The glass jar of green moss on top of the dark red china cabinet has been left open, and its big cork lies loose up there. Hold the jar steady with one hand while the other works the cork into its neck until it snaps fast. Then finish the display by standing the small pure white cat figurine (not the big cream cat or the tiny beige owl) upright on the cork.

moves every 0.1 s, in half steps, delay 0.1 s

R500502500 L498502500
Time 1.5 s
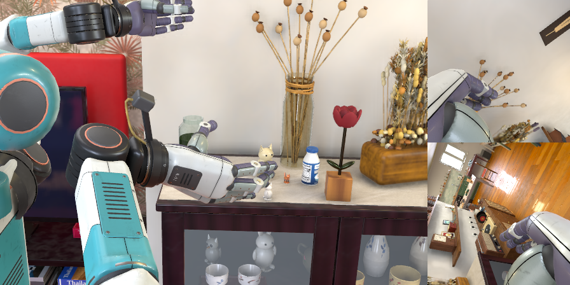C519 R512564436553494584578543454093t515490622i521603619m504605623r487605619l472601598e481588336 L487520531600494501501498400093t515510622i521397619m504395623r487394619l472398598e377548548

Rt500498500i500502499
Rt500491498i500510495m500506497r500503499
R498502500t500482493i500519488m500512493r500507496l499506496 L500502500
Rt501477486i500522484m500519487r500519487l498513490
Rt500482486i500516486m500518485r500521485l497519482
Rt499489489i500510489r500517487l497517482
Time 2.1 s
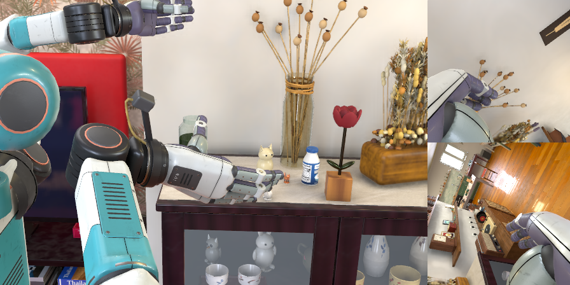C519 R512564436553494584578543454093t515467611i521626604m504623611r487622609l470613590e481588336 L487520531600494501501498400093t515510622i521397619m504395623r487394619l472398598e377548548

Rt499496494m500509492r500507493
Rt500498497r500505494
Rm500504497
Rr500503497
Li501500500r500508502l500502501
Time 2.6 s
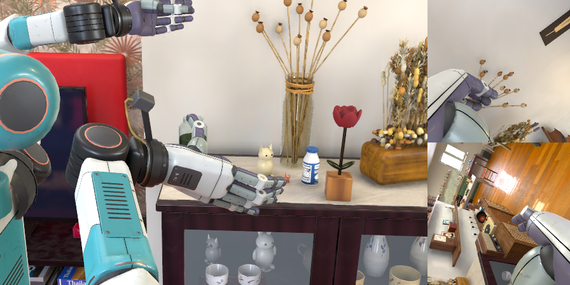C519 R512564436553494584578543454093t515463605i521630599m504632603r487632599l468624577e481588336 L487520531600494501501498400093t515510622i521397619m504395623r487394619l472398598e377548548

Li502500500m501500500r500536501l501519507
Lm502500500r501558485l504543503
Li502500500r503562465l509561482
Lr504541461l509550468
Lr503518471
